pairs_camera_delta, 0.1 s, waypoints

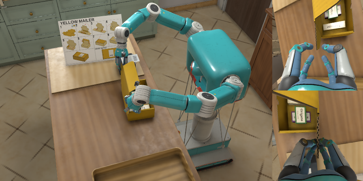R -90 -134 1716, -4 94 35, -82 -23 52, 0, tips 0 -8 122, 6 0 123, 0 6 123, -8 0 122. L -26 80 1449, -26 29 92, 70 -59 39, 35, tips 0 24 123, 25 0 123, 0 -24 124, -25 0 123. Base. Camera 1329, -2 -68 -73

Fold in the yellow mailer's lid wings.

R: position x=-1 y=+0 z=+0 rotation rx=-0.3 ry=+0.0 rz=+0.1 grip=-1 thumb thumb_x=+0 thumb_y=+22 thumb_z=-17 index index_x=-38 index_y=+4 index_z=-39 middle middle_x=+0 middle_y=-39 middle_z=-44 ring ring_x=+38 ring_y=+4 ring_z=-39 | L: position x=+0 y=+6 z=+10 rotation rx=+0.4 ry=-0.1 rz=-1.1 grip=-7 thumb thumb_x=+0 thumb_y=-3 thumb_z=+0 index index_x=-3 index_y=+0 index_z=+0 middle middle_x=+0 middle_y=+4 middle_z=+0 ring ring_x=+2 ring_y=+0 ring_z=+0 | base forward=+0 left=+0 turn_left=-0.1
